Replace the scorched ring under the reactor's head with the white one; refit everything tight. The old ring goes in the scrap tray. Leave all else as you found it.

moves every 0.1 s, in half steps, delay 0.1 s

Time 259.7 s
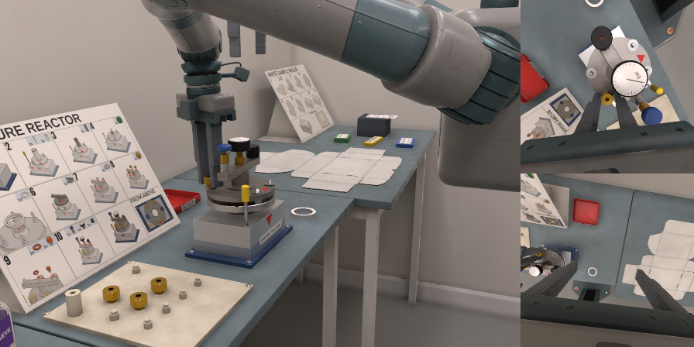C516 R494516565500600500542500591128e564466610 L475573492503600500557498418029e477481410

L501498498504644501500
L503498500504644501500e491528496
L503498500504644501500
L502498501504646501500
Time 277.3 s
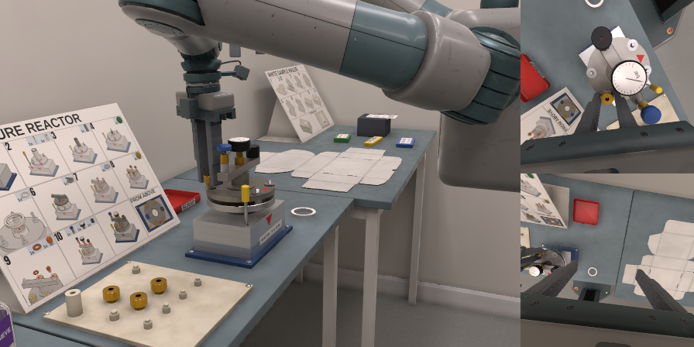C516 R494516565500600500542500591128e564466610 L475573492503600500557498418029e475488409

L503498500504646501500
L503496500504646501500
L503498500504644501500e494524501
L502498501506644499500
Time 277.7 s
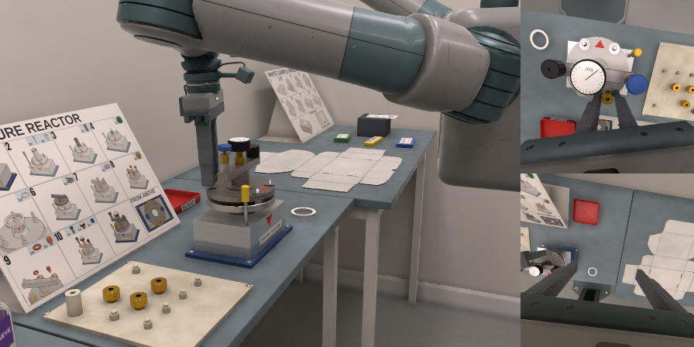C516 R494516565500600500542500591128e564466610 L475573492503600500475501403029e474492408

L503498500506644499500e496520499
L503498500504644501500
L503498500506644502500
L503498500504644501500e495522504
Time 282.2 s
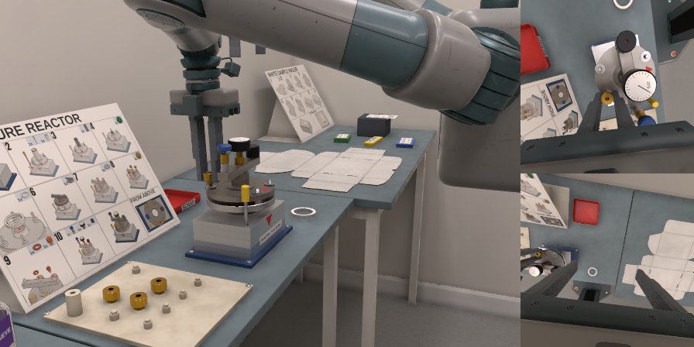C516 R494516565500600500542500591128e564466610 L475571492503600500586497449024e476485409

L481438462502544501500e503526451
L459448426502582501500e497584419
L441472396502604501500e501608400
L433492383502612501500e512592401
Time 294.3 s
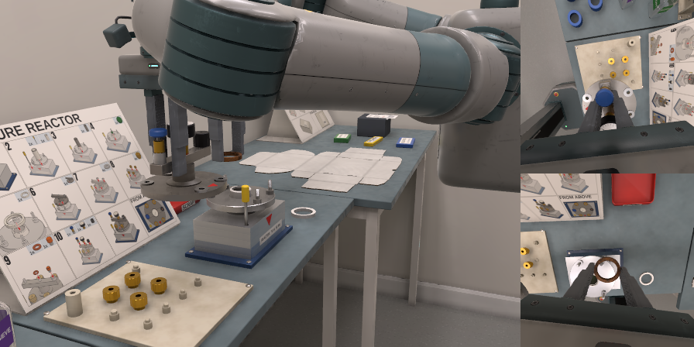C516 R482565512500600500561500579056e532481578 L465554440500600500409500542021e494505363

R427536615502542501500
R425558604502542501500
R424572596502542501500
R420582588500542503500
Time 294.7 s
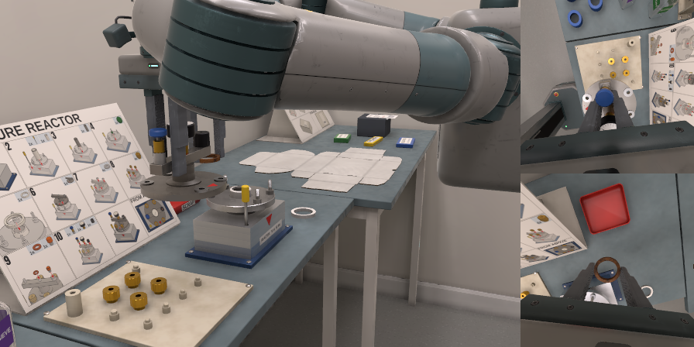C516 R468572531501600500579499561056e533487585 L465553440500600500409500542021e494505363

R416582583500540503500
R409564580500540503500
R402544575503540502500
R419542558503538502500
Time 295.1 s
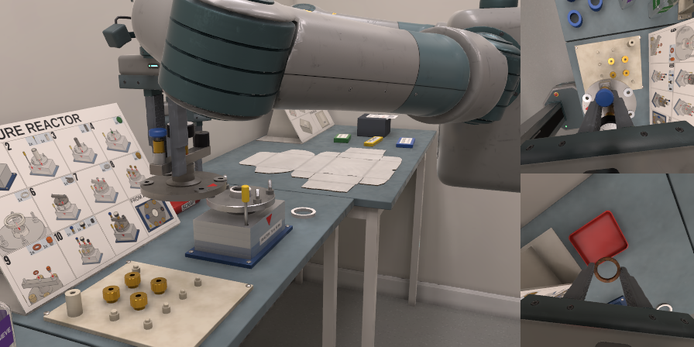C516 R453585545501600499591499540056e529500583 L465553440500600500409500542021e494505363

R446554538503534502500
R476558520502522504500
R491550509
R500530503
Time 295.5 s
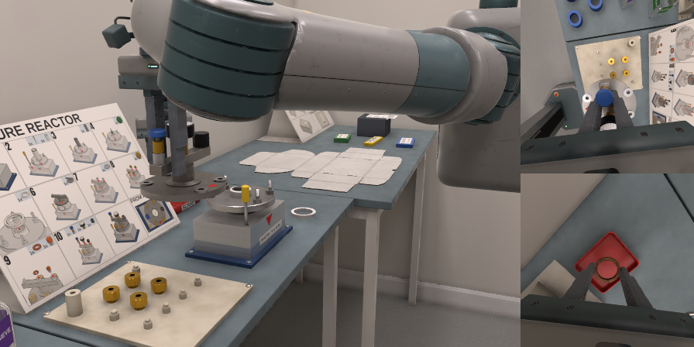C516 R443594552501600500597499523056e525510575 L465554440500600500409500542021e494505363

hold
hold
hold
hold
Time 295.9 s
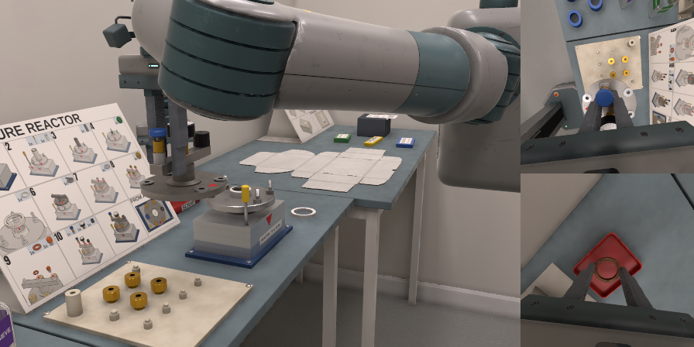C516 R443597552500600501597500523056e524512575 L465553440500600500409500542021e494505363

hold
R504510501
R506522499
R506528499
R506526499
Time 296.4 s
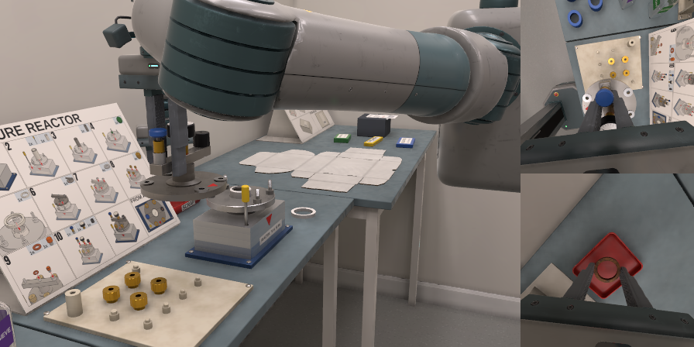C516 R443598552500600500597500523056e524513575 L465553440500600500409500542021e494505363

R504522501
R504516501
hold
hold
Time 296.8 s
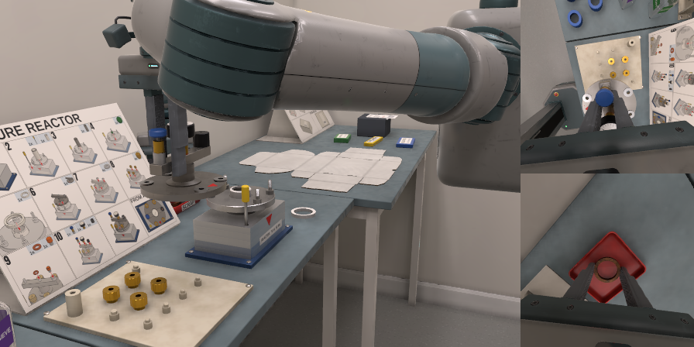C516 R443603552500600500597500523056e524516575 L465553440500600500409500542021e494505363

R504498501
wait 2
R504498501500500500510
R504498501500500500508
hold
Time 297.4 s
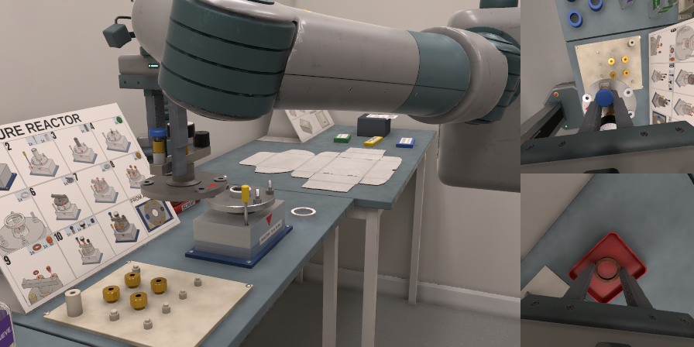C516 R443603552500600500597500523064e524516575 L465553440500600500409500542021e494505363

hold
R504482501
R504458501
R513426499e505454506
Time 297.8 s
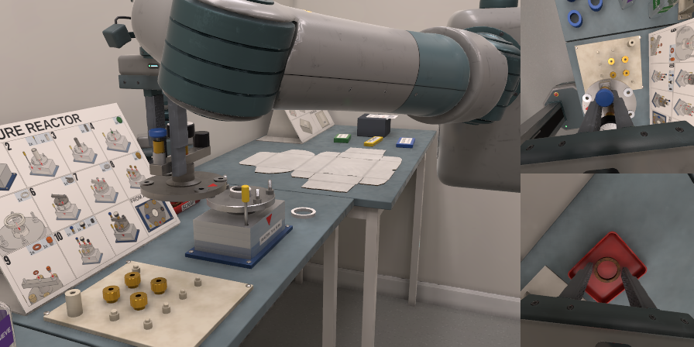C516 R443604552500600500597500523064e524516575 L465553440500600500409500542021e494505363

R528398495e512432521
R554400490500500500506e525416540
R584426482e537424561
R611454476e545434571
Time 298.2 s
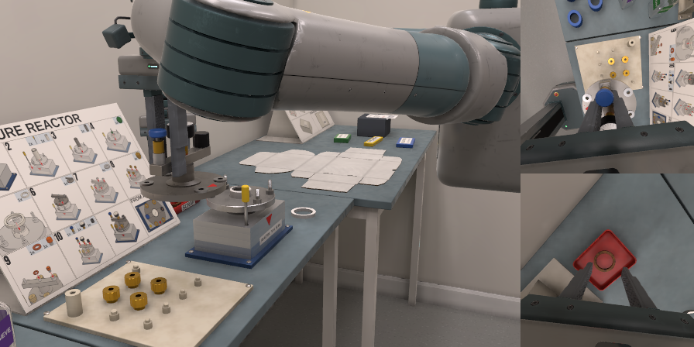C516 R447589551499600501597500523070e527505579 L465554440500600500409500542021e494505363

R626458472e551440573
R633450470e554436566
R637440467e555432557
R639440467e555434550
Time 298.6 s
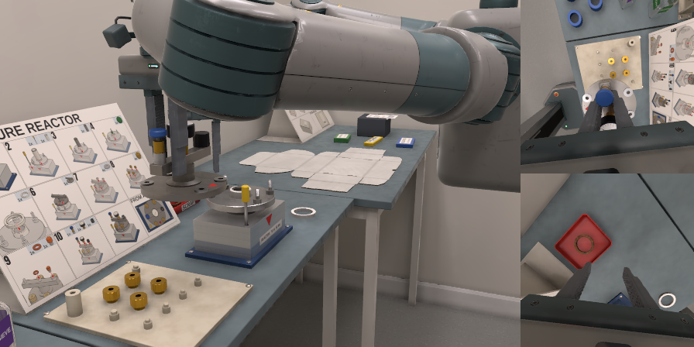C516 R463582547499600501597501523070e536492592 L465554440500600500409500542021e494505363

R644456468e553442543
R647476467e548454537
R647500467e541466532
R648514466e533476526
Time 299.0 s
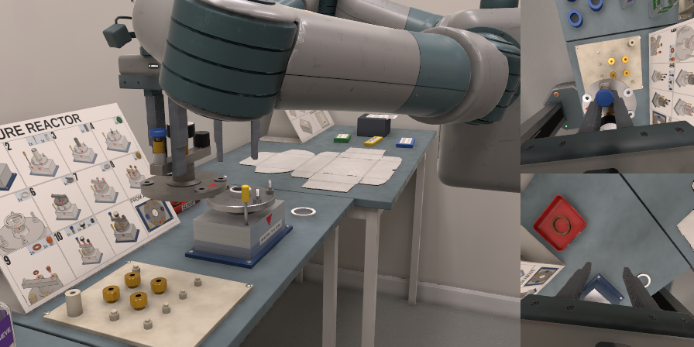C516 R489573541499600501597501523070e546481600 L465553440500600500409500542021e494505363

R648526466e525484520
R641536468e513494512
R615566474e494520505
R583594481e472548497
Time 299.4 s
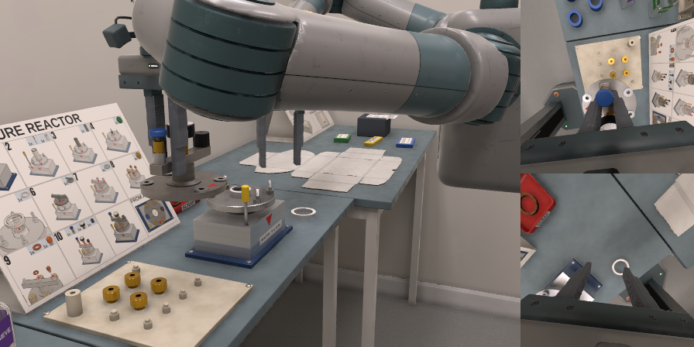C516 R513577535499600501597501523070e551476604 L465553440500600500409500542021e494505363

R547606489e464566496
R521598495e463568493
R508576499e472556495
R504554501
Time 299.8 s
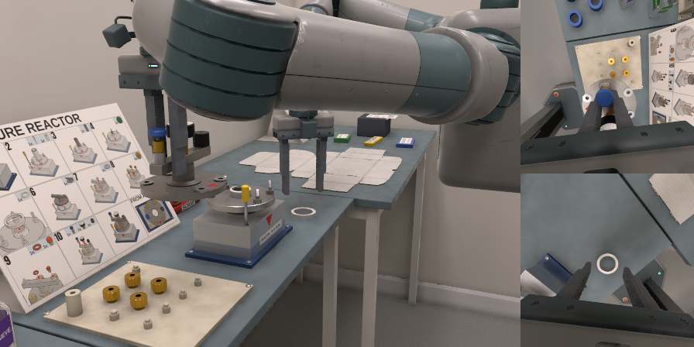C516 R524593533500600501597500523070e546485604 L465554440500600500409500542021e494505363

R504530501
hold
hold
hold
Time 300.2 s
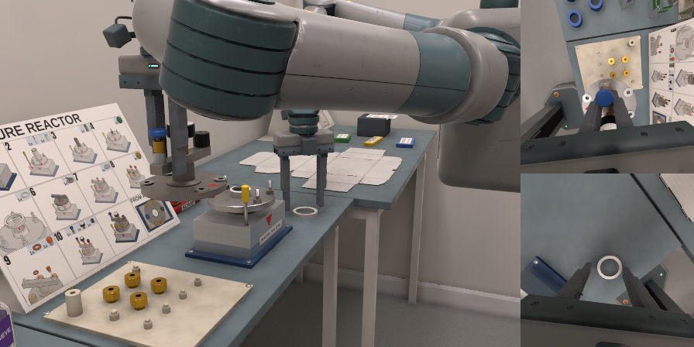C516 R524601533500600500597500523070e544490603 L465553440500600500409500542021e494505363

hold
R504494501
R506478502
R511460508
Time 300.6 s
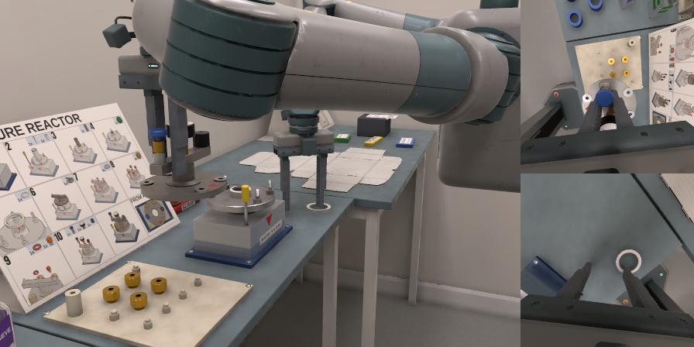C516 R524601533500600500597500523070e544490603 L465553440500600500409500542021e494505363

R534456524
R556468542
R559496545e542494545
R548522537e524514532
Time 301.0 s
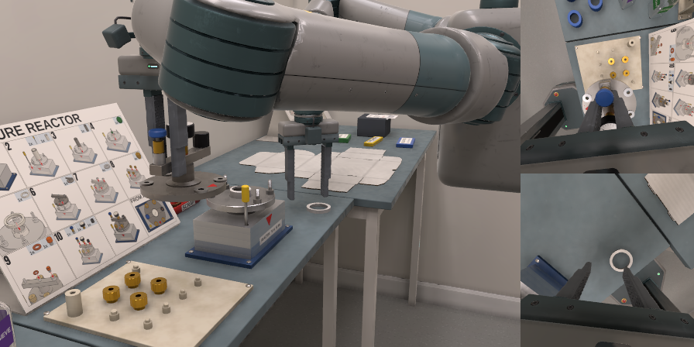C516 R528595536500600500597500523070e549486607 L465554440500600500409500542021e494505363

R528534520e504524515
R514534508e492528504
R504522501e492520501
Re494510501
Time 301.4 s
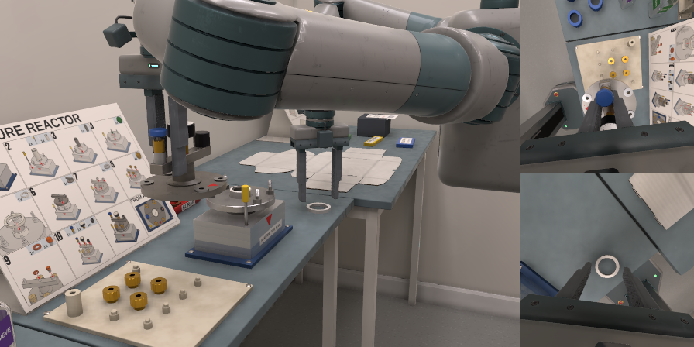C516 R534599541500600500597500523070e552488611 L465553440500600500409500542021e494505363

hold
R503500502
hold
hold
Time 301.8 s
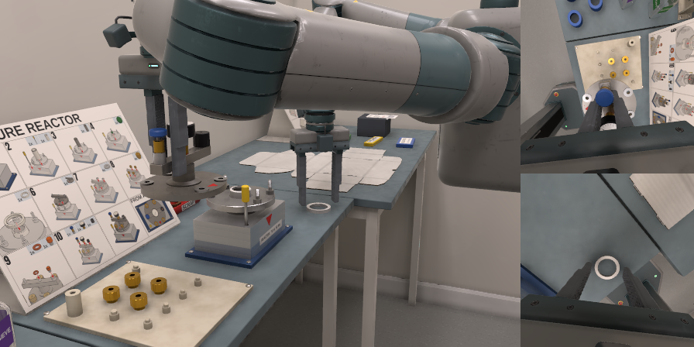C516 R534601541500600500597500523070e551489611 L465553440500600500409500542021e494505363

hold
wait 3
R503508500
R503518500
R503522500
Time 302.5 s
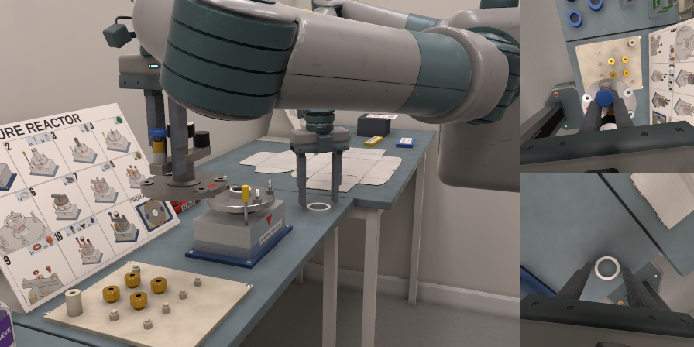C516 R534601541500600500597500523070e551490611 L465553440500600500409500542021e494505363

R503518500
hold
hold
hold
